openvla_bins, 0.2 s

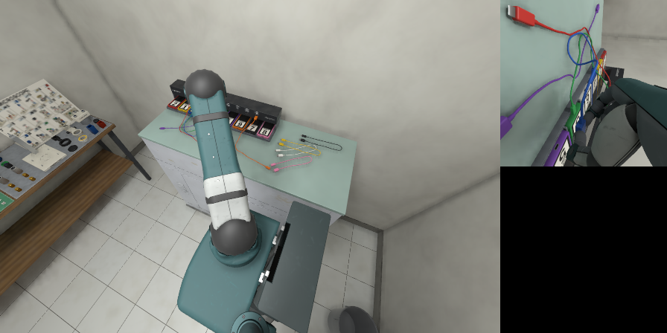R -176 -224 1031, 39 -16 91, -86 -41 30, 5, tips 18 33 107, 18 59 108, 7 45 62. Base. Head -66 55. Camera 784, 0 -57 -82

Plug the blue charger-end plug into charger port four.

108 98 140 129 126 124 0 128 131 126 129 125 126 128 128 128 128 128 128 128 128
